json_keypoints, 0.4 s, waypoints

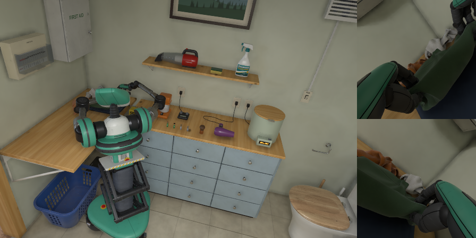R 711 -250 968, 31 30 -90, 66 62 43, 4, tips 16 41 123, 19 60 125, 4 61 126, -13 55 123, -28 55 109. L 579 -116 965, 39 17 -90, -83 -35 -43, 3, tips 17 -43 122, 20 -63 126, 3 -59 125, -13 -55 122, -28 -55 109. Base. Camera -1297 446 2011, 70 -49 -52, -52 -85 10
{"right": {"points": [673.4, -285.7, 1076.2, 702.8, -257.6, 962.7, 718.7, -242.6, 973.1], "thumb": [16.1, 40.9, 122.8], "index": [19.2, 59.6, 125.2], "middle": [4.3, 60.6, 125.5], "ring": [-12.5, 55.5, 122.5], "little": [-28.0, 55.1, 109.2]}, "left": {"points": [531.8, -136.8, 1073.3, 569.3, -120.4, 959.9, 588.2, -112.5, 969.6], "thumb": [17.2, -43.2, 121.9], "index": [20.4, -62.6, 126.2], "middle": [3.4, -59.2, 125.1], "ring": [-12.9, -54.8, 122.4], "little": [-27.6, -54.7, 109.4]}, "base": [0.0, 0.0, 0.000]}

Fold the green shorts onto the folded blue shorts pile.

{"right": {"points": [661.6, -297.6, 1055.8, 688.6, -272.0, 941.3, 702.0, -259.3, 949.0], "thumb": [20.0, 70.1, 107.6], "index": [19.5, 40.4, 117.9], "middle": [4.6, 50.1, 121.0], "ring": [-13.0, 53.8, 121.1], "little": [-27.9, 55.0, 109.2]}, "left": {"points": [521.3, -150.4, 1053.6, 555.2, -135.5, 939.1, 572.2, -128.4, 946.8], "thumb": [19.3, -70.7, 106.9], "index": [19.8, -39.0, 116.7], "middle": [4.2, -49.3, 120.6], "ring": [-12.4, -53.3, 121.9]}}
